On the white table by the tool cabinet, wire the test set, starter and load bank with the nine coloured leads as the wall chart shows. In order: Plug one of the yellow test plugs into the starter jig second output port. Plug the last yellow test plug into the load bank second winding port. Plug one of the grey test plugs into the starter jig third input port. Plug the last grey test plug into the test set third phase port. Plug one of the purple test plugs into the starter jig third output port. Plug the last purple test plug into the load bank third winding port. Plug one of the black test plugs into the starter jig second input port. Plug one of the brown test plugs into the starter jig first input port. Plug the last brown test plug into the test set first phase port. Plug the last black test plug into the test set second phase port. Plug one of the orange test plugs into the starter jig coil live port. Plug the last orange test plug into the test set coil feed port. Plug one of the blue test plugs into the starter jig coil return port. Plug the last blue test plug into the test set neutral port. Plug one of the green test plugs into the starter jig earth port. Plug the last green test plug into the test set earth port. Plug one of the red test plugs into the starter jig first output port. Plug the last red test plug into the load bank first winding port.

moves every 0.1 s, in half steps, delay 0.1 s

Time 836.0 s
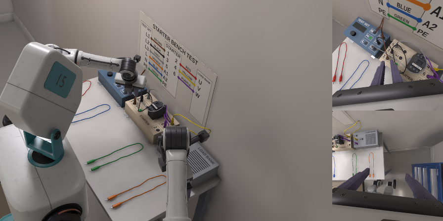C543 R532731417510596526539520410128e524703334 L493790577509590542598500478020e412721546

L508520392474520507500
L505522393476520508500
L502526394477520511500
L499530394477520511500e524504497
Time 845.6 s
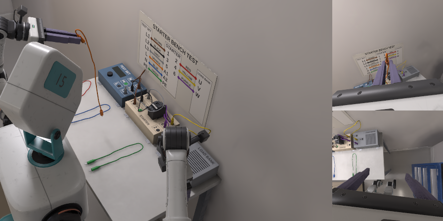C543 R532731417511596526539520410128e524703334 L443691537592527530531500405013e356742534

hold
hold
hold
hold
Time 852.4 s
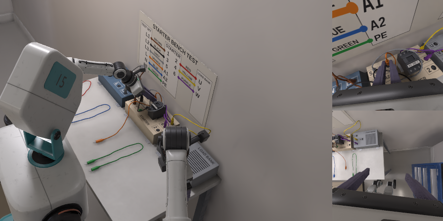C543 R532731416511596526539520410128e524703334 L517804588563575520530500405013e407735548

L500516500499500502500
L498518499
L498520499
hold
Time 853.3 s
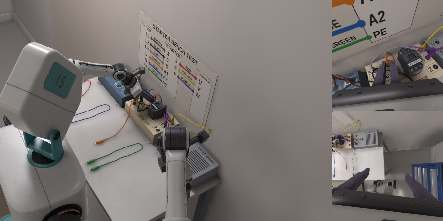C543 R532731416511596526539520410128e524703334 L517807588563576519530500405013e408736548

L487562500496500512500
L485562499495500513500
L487554500
L493528501498500508500
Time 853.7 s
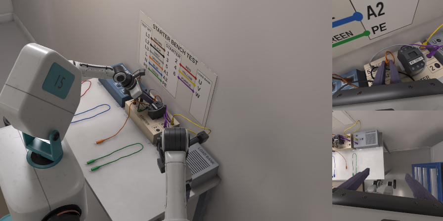C543 R531731416511596526539520410128e524703334 L517809588563576519530499405014e408738548

L497512501500500504500
L500502500501500503500
L502492501500498500500
L504492502
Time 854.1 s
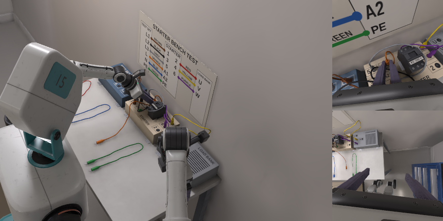C543 R532731416510596526539520410128e524704334 L517809588562576519530500405013e408738548

L504490502501500498500
hold
hold
L500498500500500500500
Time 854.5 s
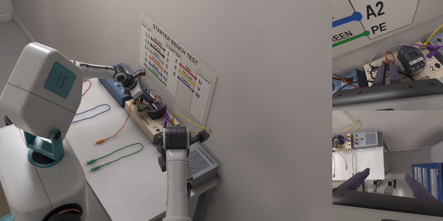C543 R532731417510596525539520410128e524703334 L517809588562576519530500405013e408738548

hold
hold
hold
L500500500500500500500
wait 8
L500500500500500500510
L500500500500500500506
hold
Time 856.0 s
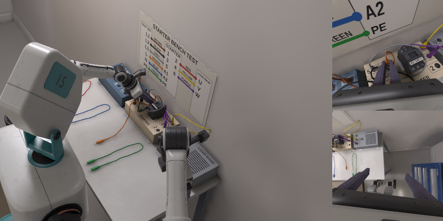C543 R532731417510596526539520410128e524703334 L517809588561577519530500405013e408738548

hold
L496490498
L490468497500498504500
L483444494496496512500
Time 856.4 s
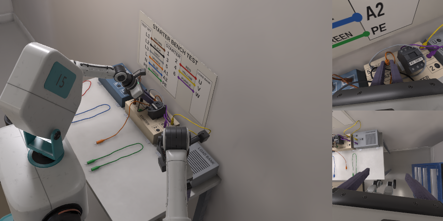C543 R532731417510596526539520410128e524703334 L517808588561577519530500405019e408737548

L475430487493494523500
L464430478489494530500
L452442462487492534500
L441462448486492536500e508456493
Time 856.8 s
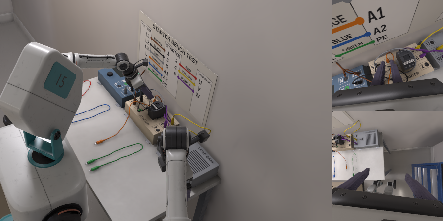C543 R532731416510596526539520410128e524703334 L511795585549585518534500406019e408730548

L437484439486492538500
L435504434484492537503
L435522434484492537500
L436534436484492537500
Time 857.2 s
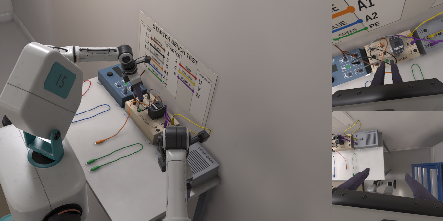C543 R532731416510596526539520410128e524703334 L498790573524596510540500408019e409723547

L439544438482492536500e521500497
L444552443483492534500e526504497
L447558446483492534500e530512497
L448562447480492535500e533520497
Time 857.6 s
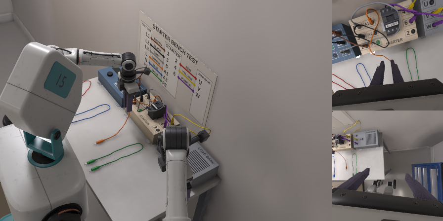C543 R532731417511596526539520410128e524703334 L485798560498600499546500411022e413723546

L449562450481492533500
L450560452481492533500
L455554457480492530500
L464544464482492527500
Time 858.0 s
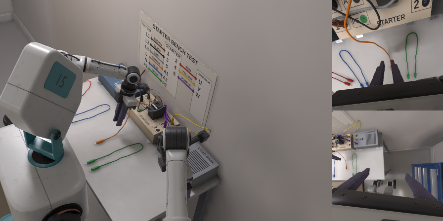C543 R532731417511596526539520410128e524703334 L474812549474595485551500414022e420728546

L475532474487494521500
L486520484492498512500
L492508494497500505500
L498502499499500502500
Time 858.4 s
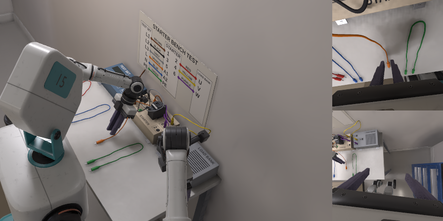C543 R532731417511596526539520410128e524703334 L468819543460588474555500416022e426734545

hold
hold
L479500487494500508500
L460502473488498519500
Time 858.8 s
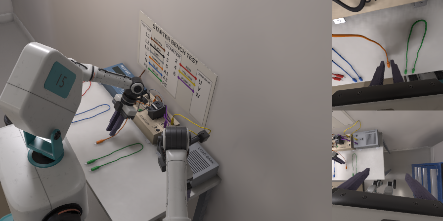C543 R532731417510596526539520410128e524703334 L468819543460588474555500416022e426735544

L453512469485498526500e518520496
L460520473481498529500e536530487
L475528483482498527500
L487532491484500523500
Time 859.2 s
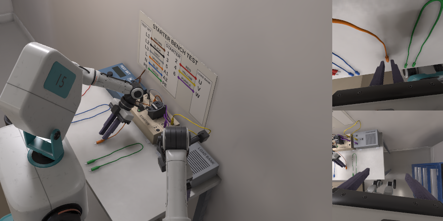C543 R532731416511596526539520410128e524703334 L459822537446576464556500417022e430739543

L495526497490500515500
L498516499496500507500
L500508500
hold
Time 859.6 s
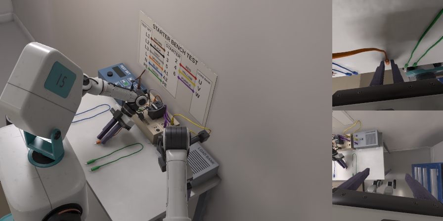C543 R532731417511596526539520410128e524703334 L457827536437565458556500417022e438748538

hold
L500500500500500500478
hold
hold
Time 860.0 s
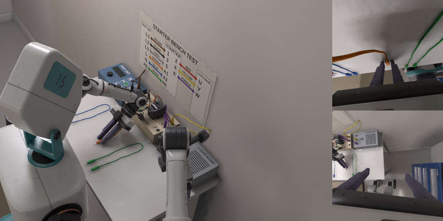C543 R532731417511596526539520410128e524703334 L457827536437566458556500417022e438748538

hold
hold
hold
L502482505504500493500
L502462514510500485500
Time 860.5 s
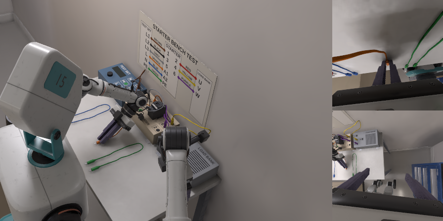C543 R532731417510596526539520410128e524703334 L457827536438566458556500417013e438748538

L506450532514500476500
L509446549518500473500
L510448565518498473500e444446519
L511454575518498473500e449454512
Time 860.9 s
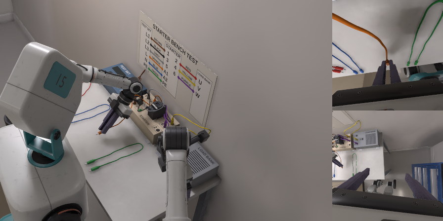C543 R532731416510596526539520410128e524704334 L459815546453582468556500417013e424734545

L511458580519500471500
L512458578522500471500
L512458578521500472500
L512458578521500472500
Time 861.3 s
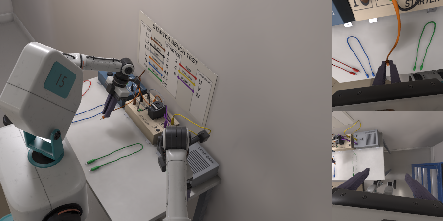C543 R532731417510596526539520410128e524703334 L461807561470593479557500418013e415729547

L510458577519500471500
L509460576520500470500
L510460577522500471500
L510460577521500472500e454492497
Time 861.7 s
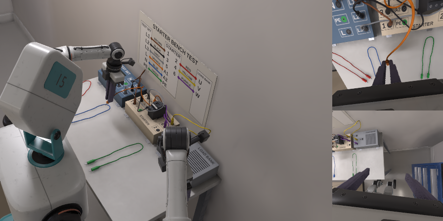C543 R532731417510596526539520410128e524703334 L464798578492599493557499418013e404726548

L510462577521500472500e457494496
L510464577522498471500e459498497
L510466577520498470500
L510468577519500471500
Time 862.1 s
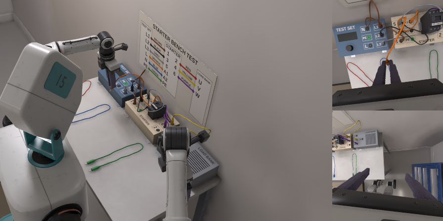C543 R532731416510596526539520410128e524704334 L466790595513599509557500418013e395725547

L515472577521500472500
L517478578522500471500
L520494575522500471500
L519514570522498471500
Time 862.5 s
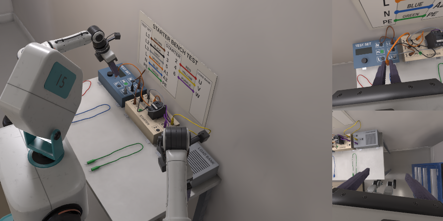C543 R532731416510596526539520410128e524704334 L469784612534591523557500418013e390727547

L512546547521498472500
L504572520518500473500
L499572502515500479500
L497560496509500487500
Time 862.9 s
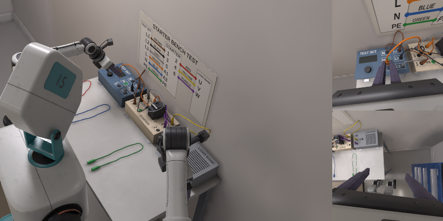C543 R532731417510596526539520410128e524704334 L471795620550579536557500418013e383734546

L498544495504500493500
L497530496
L499518497
L501514498
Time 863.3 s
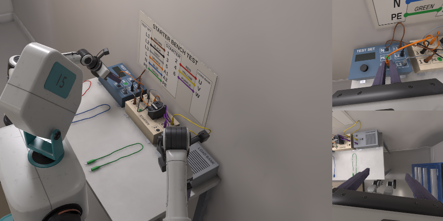C543 R532731417510596526539520410128e524704334 L471803620554575538557500418013e379737545

L500516500
L497520501
hold
hold
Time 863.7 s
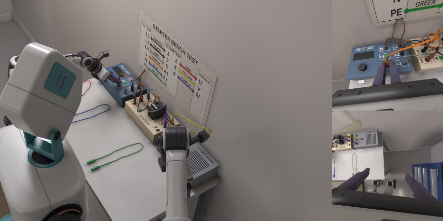C543 R532731416511596526539520410128e524704334 L471806619555575538557500418013e379737546

hold
L496516500498500504500e506496501
L494528499497500505500e510498503
L492536498496500507500e513502506
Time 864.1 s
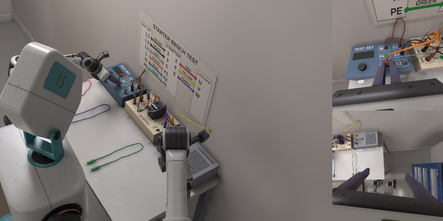C543 R532731416511596526539520410128e524703334 L471807619554575538557500418013e380737546

L489546499494500508500e515504505
L489540499494500508500
L488536496
L492526498496500507500
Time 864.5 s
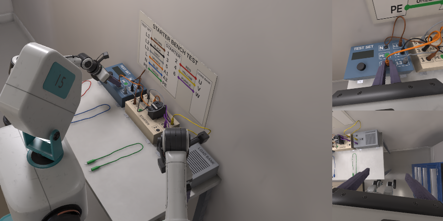C543 R532731416511596526539520410128e524703334 L471808620555575538557500418013e381737546

L496512498498500504500
L498504499499500502500
L500498500500500500500
L500496500
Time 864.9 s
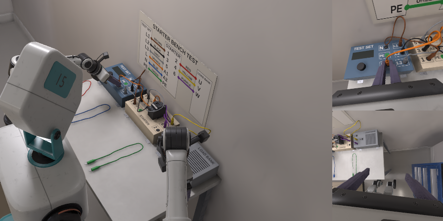C543 R532731417510596526539520410128e524703334 L471808620555575538557500418013e380737546

hold
hold
L500496500500500500510
L500496500500500500506
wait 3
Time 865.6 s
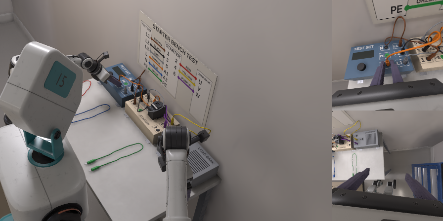C543 R532731417511596526539520410128e524703334 L471808620555575538557500418023e380737546

hold
L497490496499500502500
L490470493496500507500
L484450487491502513500
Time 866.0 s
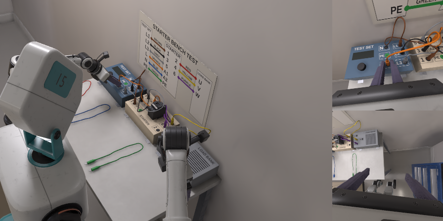C543 R532731417511596526539520410128e524703334 L471807619554575538557500418019e380737546

L476434481485502521500
L472434466482502527500
L469446446480502530500
L463474432477502533500
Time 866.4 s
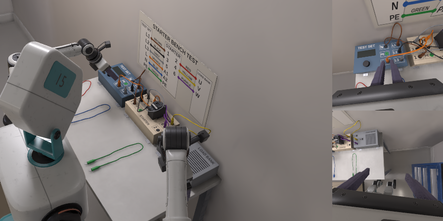C543 R532731417511596525539520410128e524703334 L466794615543585530556500417019e380733546

L456510427477504533500e509484500
L452538427478504534503
L447546428479504532500
L443548431479504532500
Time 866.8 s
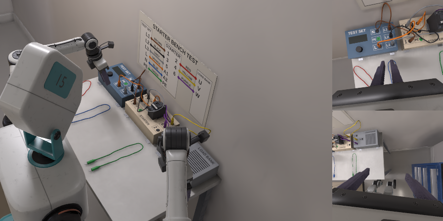C543 R532731417510596525539520410128e524703334 L455795598519597513554500416019e381731546

L440548436478502534500
L440548436478502534500
L441546435479502532500
L440546436479504532500e513498502
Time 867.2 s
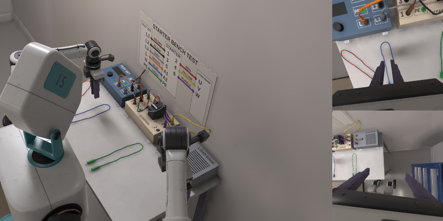C543 R532731417510596526539520410128e524703334 L444804585498600499553500415022e382732546

L440546436479504532500e518498505
L445542441481502533500e520508505
L451538446482502531500e526508506
L461530458484502528500
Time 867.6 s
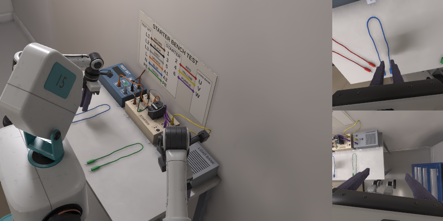C543 R532731416511596526539520410128e524703334 L431814572474595485551500414022e385733547

L472522470487502521500
L482514482491502513500
hold
hold
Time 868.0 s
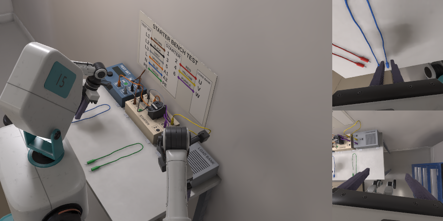C543 R532731417511596526539520410128e524703334 L425819565458588477549500413022e390734548

hold
L479500489495500509500
L454504479488498519500
L446512477484498528500
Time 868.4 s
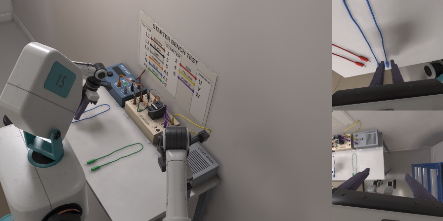C543 R532731416510596526539520410128e524703334 L423819564456586475549500413022e390734548

L454520481483500529500
L471528487484500528500
L487530494486500524500
L497526496492500516500
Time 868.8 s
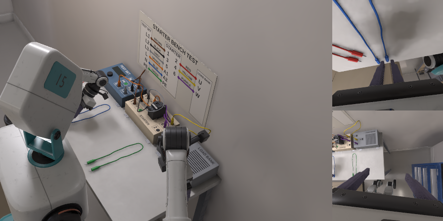C543 R532731417511596526539520410128e524703334 L413823560440572465550500413022e398738549

L498518499496500507500
hold
L500502500
hold
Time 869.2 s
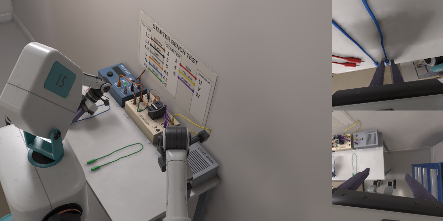C543 R532731417511596526539520410128e524703334 L412827559435565462550500414022e406742548

L502500501500500500478
hold
hold
hold
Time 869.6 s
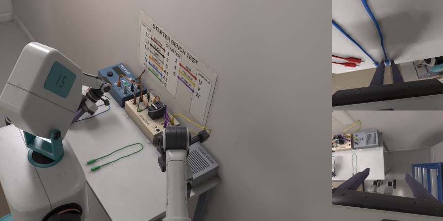C543 R532731417511596526539520410128e524703334 L413827559435565462550500414022e406742548

hold
hold
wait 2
L504482502505498494500e477480502
L512464504510498485500e456462503
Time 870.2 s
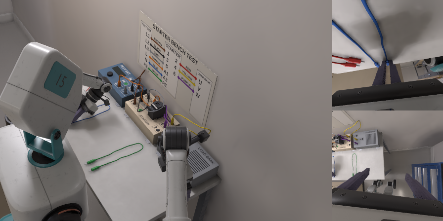C543 R532731417510596526539520410128e524703334 L413827559435565462550500413013e406742548

L531452505513498478500
L554448509516496472500
L573450515517496471500
L587452515517496471500
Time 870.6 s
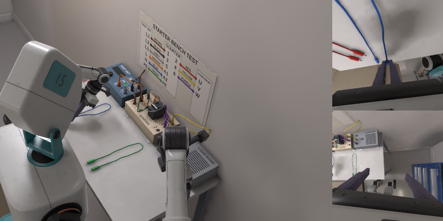C543 R532731416511596526539520410128e524703334 L419818561447578468552500414013e396734548

L593454516517496471500
L595456516517496471500
L593456516519496471500e508476497
L593456516519496471500e506476496
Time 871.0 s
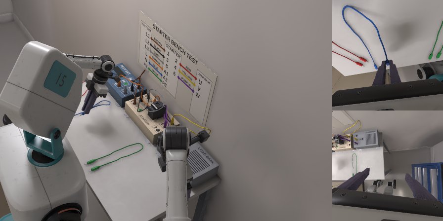C543 R532731416510596526539520410128e524703334 L439808564467592478554500416013e395730548

L591456515519496471500e508480497
L591458515520496470500e505484498
L591460515520496470500e510484498
L591460515520496470500
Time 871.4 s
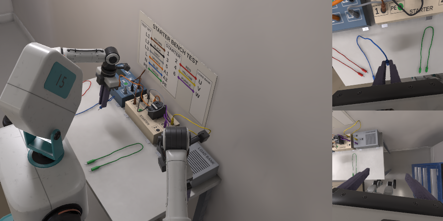C543 R532731416510596526539520410128e524704334 L459798567488599492557500418013e397726548

L591460515522496471500
L591462515522498471500
L592466517521498472500
L591470519521496472500
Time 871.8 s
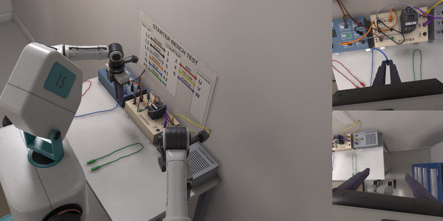C543 R532731416511596526539520410128e524704334 L479790571510599507559500419013e400723547

L592476522522496471500e523490498
L591482524522496471500e521492497
L589496527522496471500e525502499
L583518526522496471500e524512501
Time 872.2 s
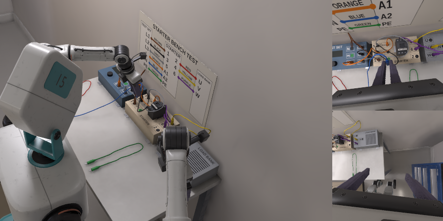C543 R532731417511596526539520410128e524703334 L499784575529593523561500421013e406721547

L555548519521496472500
L525572508520498474500
L504572502516498481500
L496560498511500488500
